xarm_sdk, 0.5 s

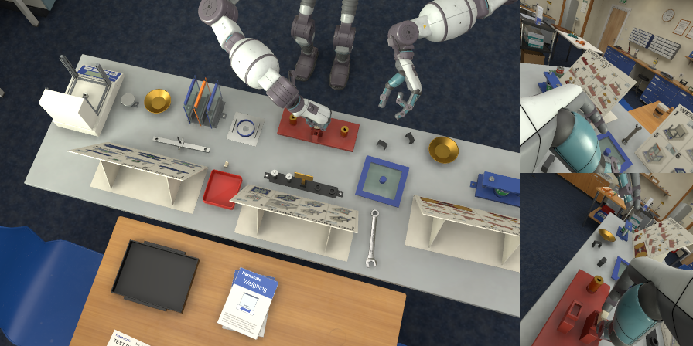R 770 128 107, 0 4 -100, 6 100 4, 5, tips 21 40 153, 24 75 155, 9 55 79. L 711 367 249, 75 -34 -58, -41 -91 0, 27, tips 21 -25 153, 22 -91 155, 9 -54 92. Base. Camera 1622 269 1933, -32 -15 -94, -28 96 -6
right.set_servo_cartesian([770.1, 127.6, 106.5, 177.7, 0.0, 176.7])
right.set_gripper_position(36)
right.move_thumb(20.8, 39.9, 152.8)
right.move_index(23.8, 75.2, 154.8)
right.move_middle(8.8, 55.5, 78.8)
left.set_servo_cartesian([711.3, 367.4, 249.1, 180.0, -54.8, -24.2])
left.set_gripper_position(196)
left.move_thumb(21.5, -24.9, 153.5)
left.move_index(22.0, -90.8, 154.7)
left.move_middle(9.0, -54.4, 92.4)
base.move(0.0, 0.0, 0.0)

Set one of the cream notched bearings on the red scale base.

right.set_servo_cartesian([770.3, 127.5, 97.1, 177.6, -0.2, 176.9])
right.set_gripper_position(0)
right.move_thumb(22.2, 49.4, 150.4)
right.move_index(25.5, 66.1, 152.3)
right.move_middle(8.8, 55.6, 78.8)
left.set_servo_cartesian([711.3, 367.5, 249.0, 180.0, -54.8, -24.2])
left.set_gripper_position(193)
left.move_thumb(21.4, -24.9, 153.5)
left.move_index(22.0, -90.2, 154.7)
left.move_middle(8.9, -54.4, 92.2)
base.move(0.0, -0.1, 0.0)
